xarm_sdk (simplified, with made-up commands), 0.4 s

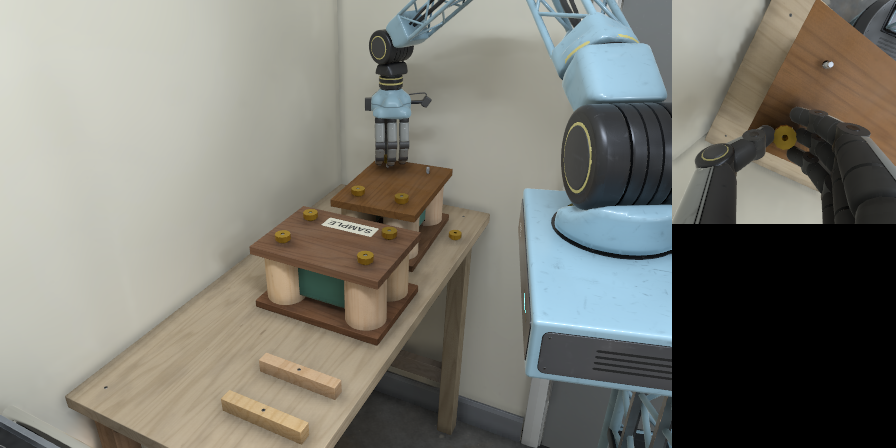R 474 -671 183, -1 3 -100, -25 97 3, 25, tips 0 -24 176, 30 16 177, 0 24 179, -30 16 177. Base. Camera 245 782 754, 22 -86 -47, -97 -24 -3
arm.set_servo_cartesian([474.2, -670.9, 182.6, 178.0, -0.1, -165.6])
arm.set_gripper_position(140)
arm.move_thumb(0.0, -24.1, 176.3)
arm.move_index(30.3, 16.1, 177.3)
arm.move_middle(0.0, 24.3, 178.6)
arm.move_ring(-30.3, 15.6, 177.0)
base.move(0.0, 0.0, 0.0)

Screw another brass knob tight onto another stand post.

arm.set_servo_cartesian([475.3, -674.0, 182.3, 178.0, -0.1, -165.7])
arm.set_gripper_position(57)
arm.move_thumb(0.0, -15.1, 173.3)
arm.move_index(30.3, 14.1, 176.3)
arm.move_middle(0.0, 14.3, 175.6)
arm.move_ring(-30.3, 14.2, 177.1)
base.move(-0.1, 0.0, 0.0)
